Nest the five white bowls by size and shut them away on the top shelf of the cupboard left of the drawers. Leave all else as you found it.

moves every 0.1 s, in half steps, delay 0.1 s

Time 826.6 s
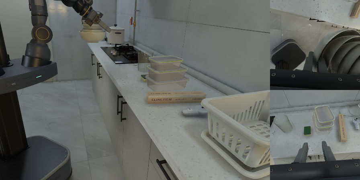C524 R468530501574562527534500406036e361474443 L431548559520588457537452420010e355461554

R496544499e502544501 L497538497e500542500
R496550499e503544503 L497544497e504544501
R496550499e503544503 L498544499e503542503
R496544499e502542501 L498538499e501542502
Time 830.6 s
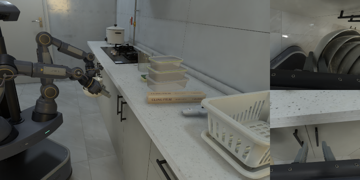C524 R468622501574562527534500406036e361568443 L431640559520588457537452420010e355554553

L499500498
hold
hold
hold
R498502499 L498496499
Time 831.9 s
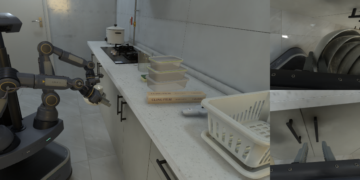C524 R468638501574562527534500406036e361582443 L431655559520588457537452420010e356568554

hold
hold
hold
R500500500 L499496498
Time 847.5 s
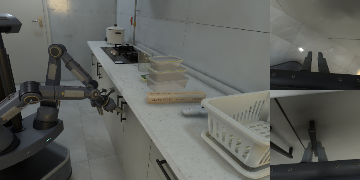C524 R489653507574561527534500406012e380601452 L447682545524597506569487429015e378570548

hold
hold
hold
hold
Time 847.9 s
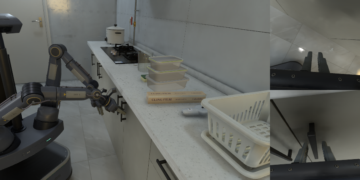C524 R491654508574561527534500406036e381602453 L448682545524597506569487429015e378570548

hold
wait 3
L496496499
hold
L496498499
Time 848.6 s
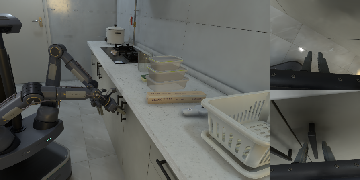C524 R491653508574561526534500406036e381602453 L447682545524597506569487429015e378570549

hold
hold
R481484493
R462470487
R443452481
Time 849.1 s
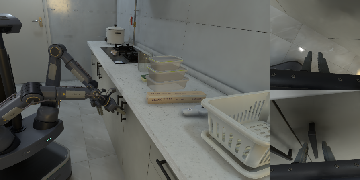C524 R489653507574562526534500406036e380601452 L447682545524597506569487429015e377570549

R431444478
R424436474
R422438473
R436450477499498502500
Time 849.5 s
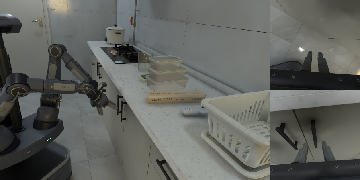C524 R476641502575561527534500406036e367588446 L447682545524597506569487429015e378570549

R451462484
R474480490
R490492497
hold
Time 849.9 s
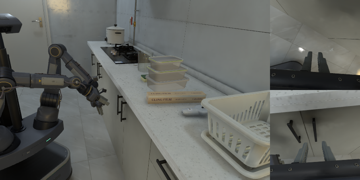C524 R466633499574562527534500406036e358581441 L447682545524597506569487429015e378570549

hold
R498498499
hold
hold
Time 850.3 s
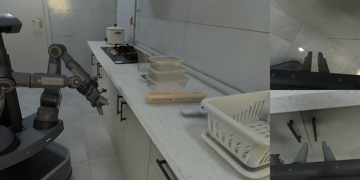C524 R465633499574562527534500406036e358581441 L447682545524597506569487429015e378570549

hold
hold
hold
hold
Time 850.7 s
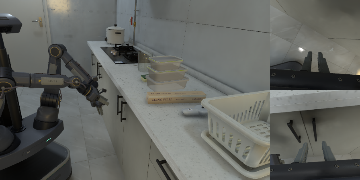C524 R465633499574562527534500406036e358581441 L447682545524597506569487429015e378570549

done
